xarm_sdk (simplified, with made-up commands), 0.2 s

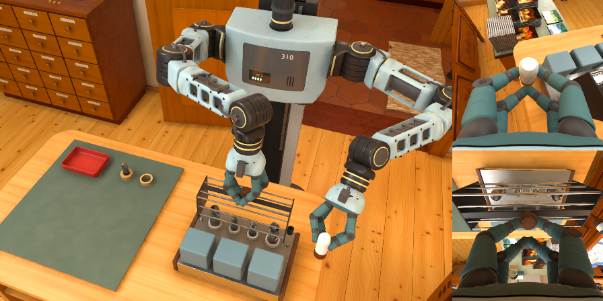R 571 14 241, 22 1 -98, 6 100 2, 17, tips 18 -15 129, 19 18 131, -19 4 130, -19 -4 130. L 611 216 195, 70 -25 -67, -34 -94 0, 19, tips 19 18 130, 19 -17 129, -19 -4 130, -19 4 130. Base. Camera 1120 124 976, -67 -18 -72, -26 97 0
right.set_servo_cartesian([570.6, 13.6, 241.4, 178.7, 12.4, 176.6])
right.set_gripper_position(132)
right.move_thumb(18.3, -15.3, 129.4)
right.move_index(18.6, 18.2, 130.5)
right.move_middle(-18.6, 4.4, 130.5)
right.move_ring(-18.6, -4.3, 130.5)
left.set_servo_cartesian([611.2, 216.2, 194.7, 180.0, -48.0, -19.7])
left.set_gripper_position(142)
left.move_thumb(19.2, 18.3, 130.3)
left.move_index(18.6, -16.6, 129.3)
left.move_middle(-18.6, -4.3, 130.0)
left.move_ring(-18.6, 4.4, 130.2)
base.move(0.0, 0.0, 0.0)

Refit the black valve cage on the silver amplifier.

right.set_servo_cartesian([570.4, 13.4, 206.7, 178.3, 12.3, 176.7])
right.set_gripper_position(22)
right.move_thumb(18.3, 17.8, 108.3)
right.move_index(18.6, -31.7, 85.5)
right.move_middle(-18.6, -41.5, 80.5)
right.move_ring(-18.6, 41.6, 80.5)
left.set_servo_cartesian([611.1, 216.5, 194.8, 180.1, -48.0, -19.8])
left.set_gripper_position(28)
left.move_thumb(18.9, -18.5, 106.5)
left.move_index(19.6, 30.5, 89.2)
left.move_middle(-18.6, 39.5, 83.2)
left.move_ring(-18.6, -39.1, 82.3)
